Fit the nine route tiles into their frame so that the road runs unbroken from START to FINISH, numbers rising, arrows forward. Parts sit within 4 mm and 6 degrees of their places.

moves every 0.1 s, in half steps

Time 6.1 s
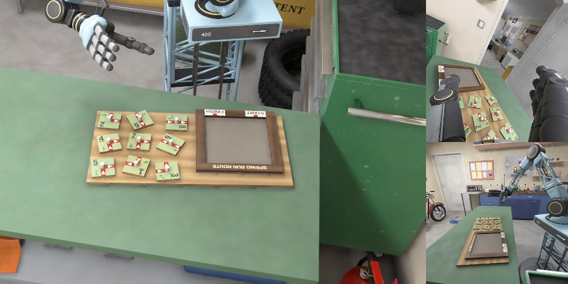C547 R454755574580507441449458425152t500408676i530590678m500590678r470590678e455661664

hold
B495500495
B482500482
B469501469
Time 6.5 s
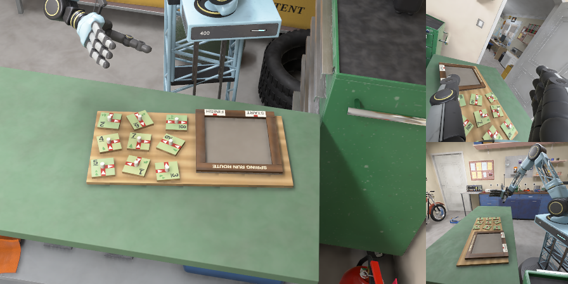C547 R450755580579507439447458426152t500408676i530590678m500590678r470590678e454661668

B465501465
B474501474
hold
hold
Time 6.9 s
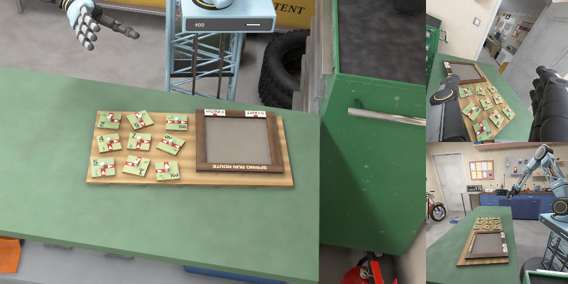C547 R440755594575507434442458430152t500408676i530590678m500590678r470590678e449661684

hold
hold
hold
hold
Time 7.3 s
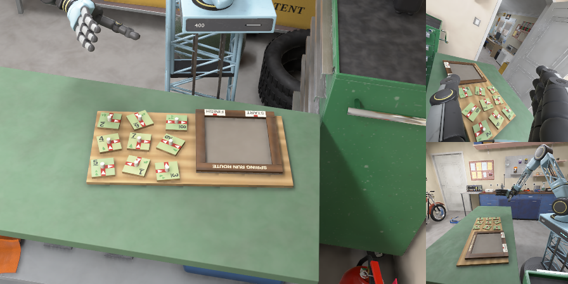C547 R440755593575507434442458430152t500408676i530590678m500590678r470590678e449661683

hold
Ri500504498r500504498
Ri500515493r500515493
Ri500524487r500524487
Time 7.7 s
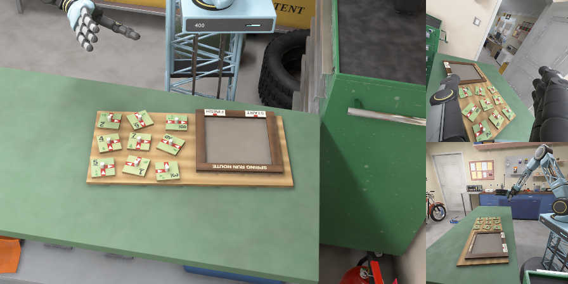C547 R440755593575507434442458430152t500408676i530595676m500590678r470595676e449661683

Ri500528483r500528483
Ri500522484r500522484
hold
hold
Ri500505496r500505496
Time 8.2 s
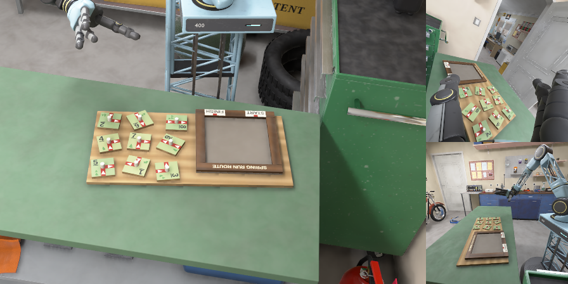C547 R440755593575507434442458430152t500407676i530621660m500590678r470621660e449661683

Rt500501500i500504497m500499500r500504497
Rt500504500m500496500
R501500498503500499500t500508500m500492500
R502504494509498499500t500510500m500490500
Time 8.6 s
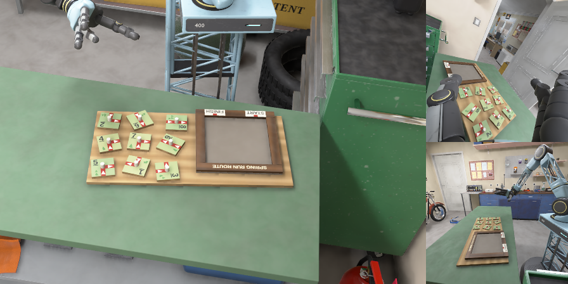C547 R440755593575507434442459429147t500413676i530623658m500584679r470623658e450661683

R505506489515496500500t500511500m500490500
R506510481525494497500t500509499m500490499
R506514474534492497500t500508499m500490499
R509520467543492496500t500506499m500490499
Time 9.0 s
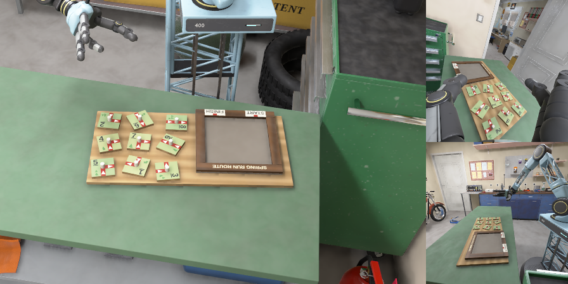C547 R441758589578518441445476420123t500424676i530623659m500571678r470623659e451661680

R512522462550494499500t500506500m500489500
R515524459553496503500t500507500m500489500
R515524459554498505500t500508500m500488500
R515524459553500507500t500509500m500488500
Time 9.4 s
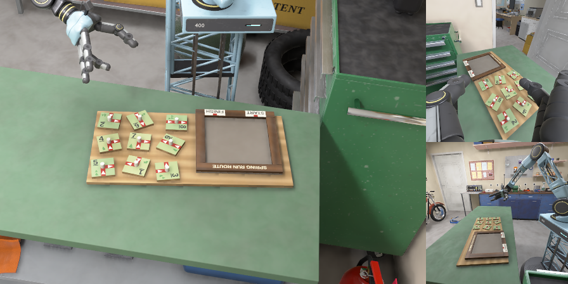C547 R444764581580539454447508415103t500431676i530623659m500558678r470623659e456661671

R513524458553502509500t500509500m500488500
R516524457551506513500t500509500m500488500
R516526457548508514500t500509500m500488500
R516524457545510517500t500509500m500488500
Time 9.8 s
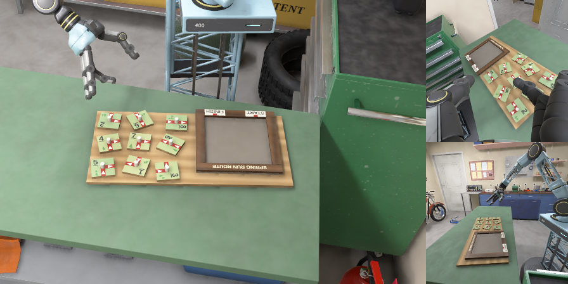C547 R447770572575559469443533425080t500441676i530623659m500544678r470623659e462661662

R516526457544512518500t500509500m500488500
R518526458541514521500t500509500m500488500
R518526458536516524500t500510500m500488500
R518526458533518525500t500511500m500490500
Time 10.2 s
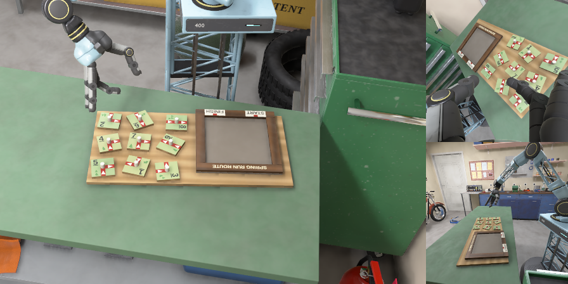C547 R450776564563576481430544443056t500451676i530623659m500530678r470623659e469662653

R516526457530518526500t500512500m500496500
R518526458526520526500t500512500m500497500
R517526459523522527500t500512500
R518528462519522527500t500512500
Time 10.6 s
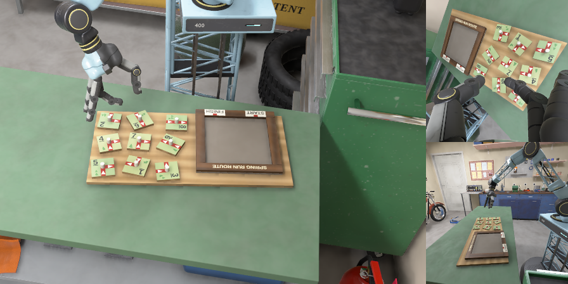C547 R453781555546588489416539463039t500464676i530623659m500526678r470623659e479662646

R519528460516522528500t500502499m500497499
R519530460513524527500t500509497i500499501m500485495r500499501
R519528460508526527500t500502500i500502498m500500501r500502498
R519530460504526528500t500504500m500503501
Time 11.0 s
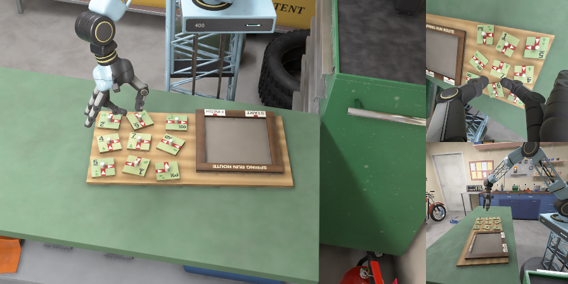C547 R456788547527596491405525481026t500470675i530623659m500519676r470623659e489663640

R519528460500526526500t500502501i500502498r500502498
R518528462496526524500t500504499i500501499m500494498r500501499
R516528461493524523500t500499500i500502498m500501500r500502498
R515528463489524521500t500500501m500501500
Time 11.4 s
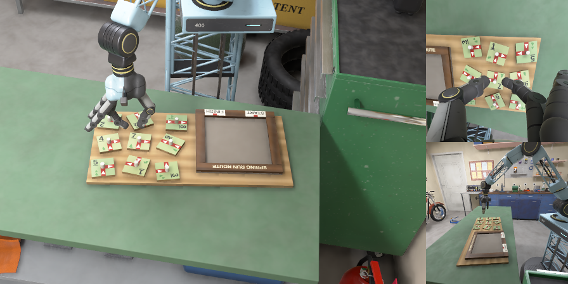C547 R459794538508599485400508499026t500472675i530622660m500521677r470622660e499663635

R516528466488524519500t500500501i500504496m500505502r500504496
R516526468487520516500m500503501
R513524473486518512500
R508518480488514508500i500504496
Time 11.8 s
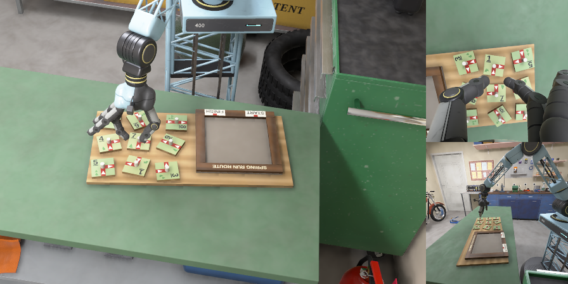C547 R461799531496597477401499513029t500472676i530622659m500525678r470622659e507664632

R506512485491510507500r500504496
R504508491
Ri500503497
Rr500503497
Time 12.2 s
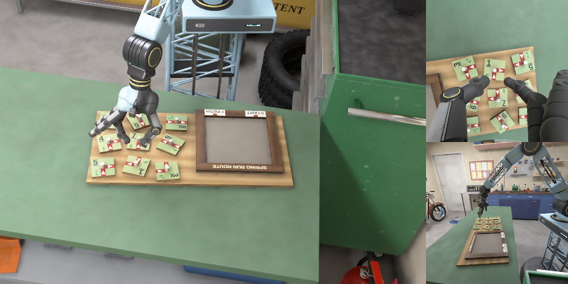C547 R462800530493596474401497516029t500472676i530622660m500525678r470622659e510664631

hold
Ri500503497
Rr500503497
R500500500
Ri500503497
hold
Rr500503497
Ri500503497
hold
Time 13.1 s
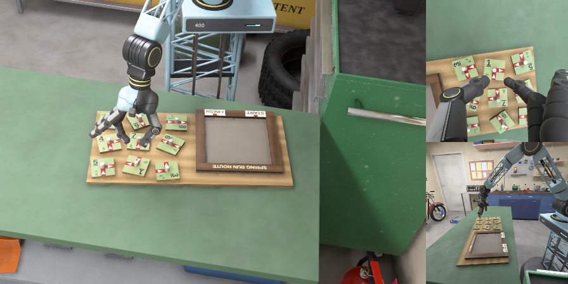C547 R462800530493596474401497516029t500472676i530619662m500525678r470620662e510664631

Ri500503497r500503497
R502500496i500503497
R500500494i500503497r500503497
R501500492i500503497r500503497
R501500492r500506494
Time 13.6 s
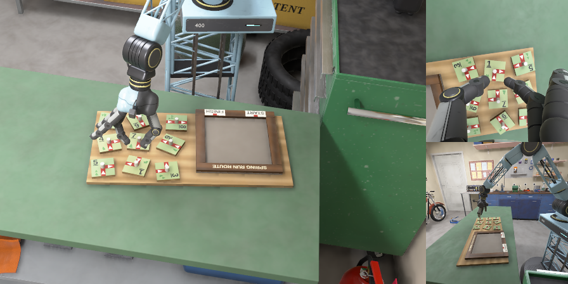C547 R462800528493596474401497516029t500472676i530616664m500525678r470618663e510665631

R504504491i500505496
R504512491
R502522490
R501530492i500505496
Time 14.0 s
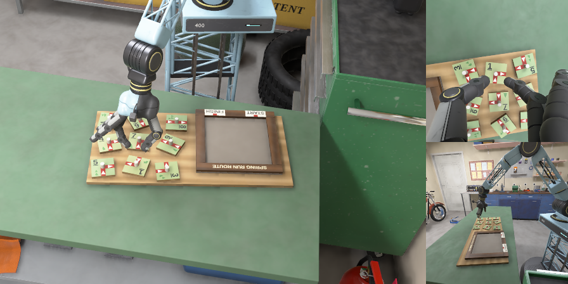C547 R463803527493596474401497516029t500472676i530620661m500525678r470619662e510667629

R500538494i500505496
R500540496
R501536498
R503530499
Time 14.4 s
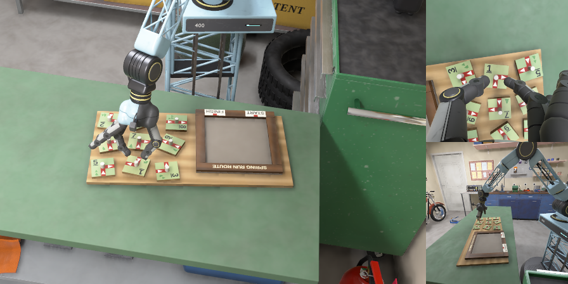C547 R463811526493596474401497516029t500472676i530624657m500525678r470619662e509670624

R503518499
R500508500
hold
hold
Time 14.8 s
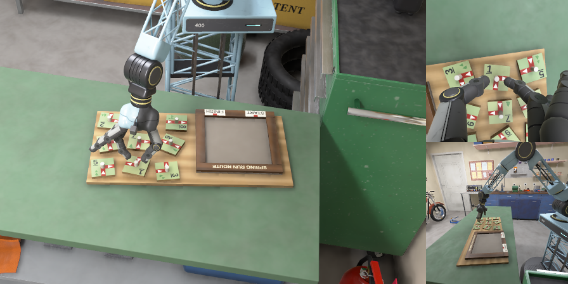C547 R463813525493596474401497516029t500472676i530625657m500525678r470619662e508671623

hold
R500500500
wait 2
R502510501
R501518503500498500500
R499526502
R499528502
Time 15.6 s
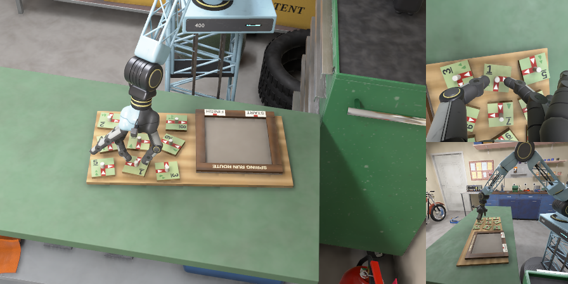C547 R463816526493596474401497515029t500472676i530625657m500525678r470619662e507673622

R500524500
R500516500
R499514502
R499516502
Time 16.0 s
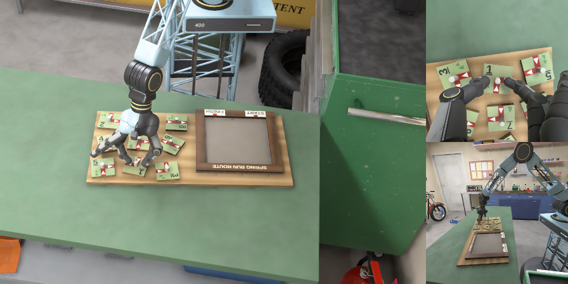C547 R463819526493596473401497515029t500473675i530625657m500525678r470619662e506674621

R499516502
hold
hold
R498504499t500501501m500496500
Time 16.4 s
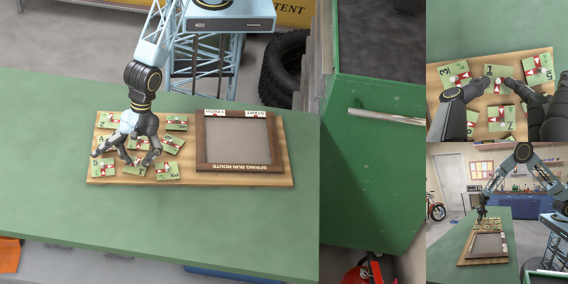C547 R463819526494596473401498515028t500474675i530625657m500525678r470619662e505674621

R499494497t500503501m500495500
Rm500495500
R501496498501500503500t500504500m500495500
R500502500t500505500m500495500
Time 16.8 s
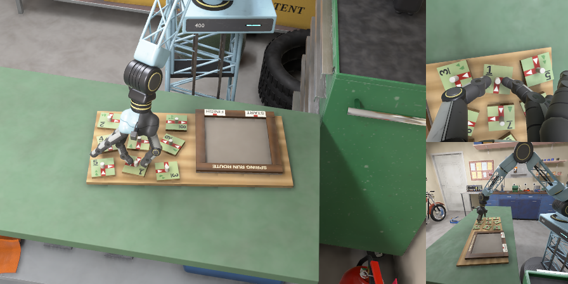C547 R463819525493596474401497515020t500476676i530625657m500520678r470619662e507674621

R500506500t500505500m500495500
Rt500505500m500495500
Rt500505500m500499500
Rt500505500
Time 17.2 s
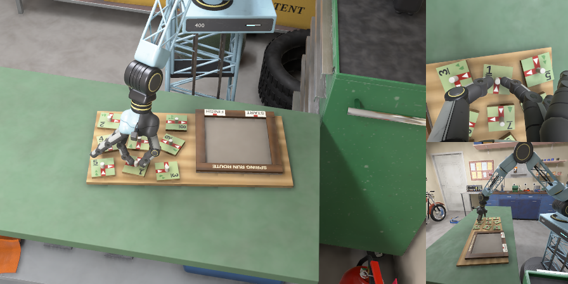C547 R463819525493596474401497515012t500481676i530625657m500517679r470619662e507674621

Rt500505500
Rt500505500
Rt500501500m500496499
Rt500503499i500496503m500491497r500504497
R498502499t500504498i500493506m500488496r500499501
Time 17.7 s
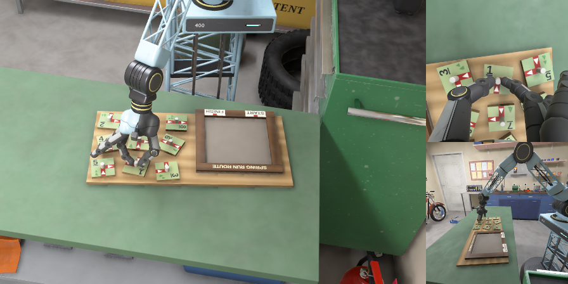C547 R463819525493596474401497515010t500484676i530624658m500517679r470619662e507674621

Ri500493506r500495504
R500500500t500505498i500492506m500489496r500491507
R500496500i500492506r500491506
R500492500i500492506m500491497r500494504
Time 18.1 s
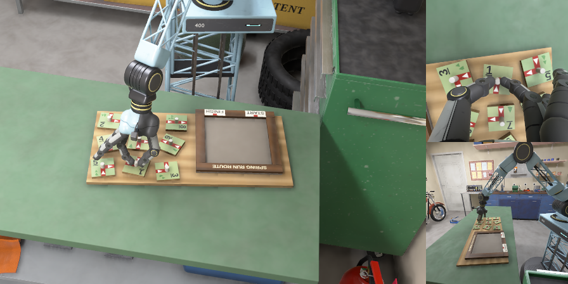C547 R463819525493596474401497515008t500484676i530616664m500516678r470614666e507674621

R500482500t500503499i500492505m500494498
R506472502r500498501
R520464510500498500500i500498501r500499500
R539462521m500494498
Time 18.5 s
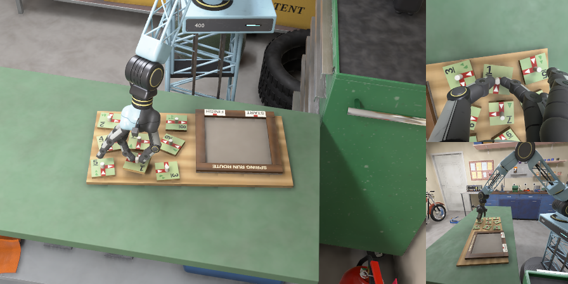C547 R465814526493596474401497515009t500484676i530607670m500516679r470608669e509671624

R569470537500496500500
R594482550500494500500i500502499r500501499
R614492558502490501500
R620498561502490501500
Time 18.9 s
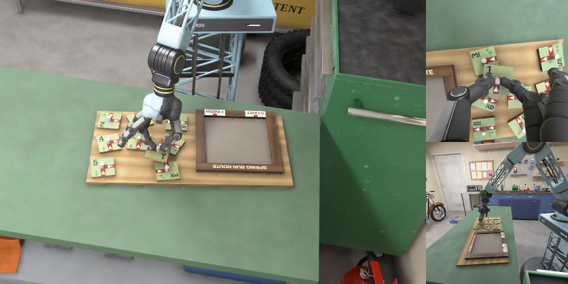C547 R482809535494596473401496510009t500484676i530609669m500516679r470609669e518663633

R623500564502490501500
R622500566500492500500
R623500564500492500500
R621500563503492499500
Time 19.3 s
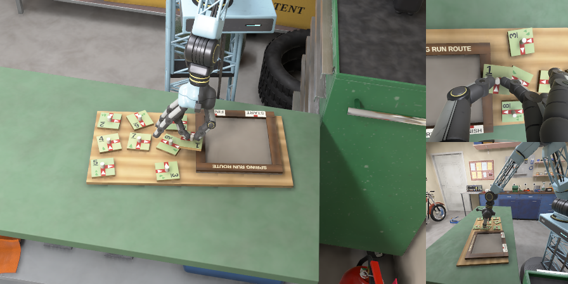C547 R508809548495596473400496504009t500484676i530610668m500516679r470609668e530656643

R623500564503490499500
R621500563503490499500
R618500564502490501500
R617500562502492501500e533484546
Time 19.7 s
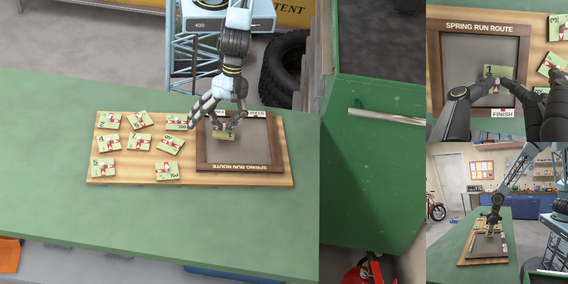C547 R533809561496596473400496497009t500484676i530610668m500516679r470609668e542653654

R614500560500492500500
R603498554501492498500
R584502543501494498500
R559504529501496498500
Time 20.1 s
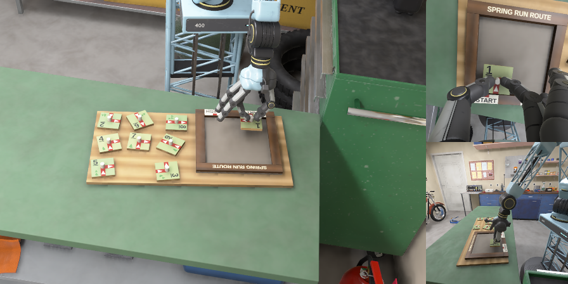C547 R555809572498596473400495492009t500484676i530610669m500516679r470609668e549651662

R528510516
R510516506
R502520501
R500520500
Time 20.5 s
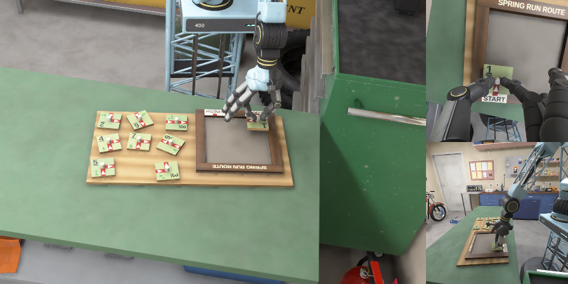C547 R559812574498596473400496491009t500484676i530610669m500516679r470609668e551652661

R500514500
R500508500
hold
hold
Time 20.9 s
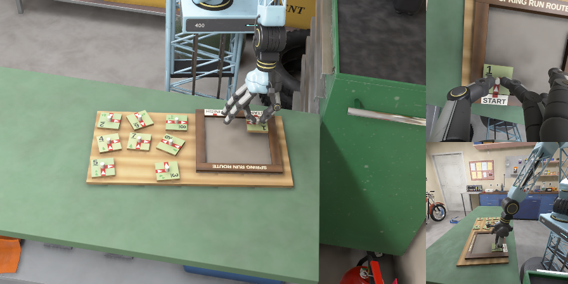C547 R559814574499596473400496491009t500484676i530610669m500516679r470609668e552652659

hold
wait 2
R499500502499498502500
R498500504
R498500506
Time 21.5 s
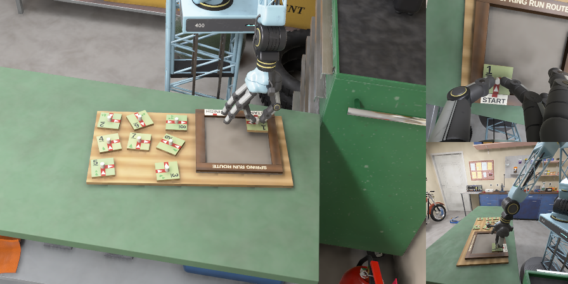C547 R559814574498596473401495491009t500484676i530610669m500516679r470609668e552652660

R498500506
R498504504501498503500
R499510502
R500512500500500500500
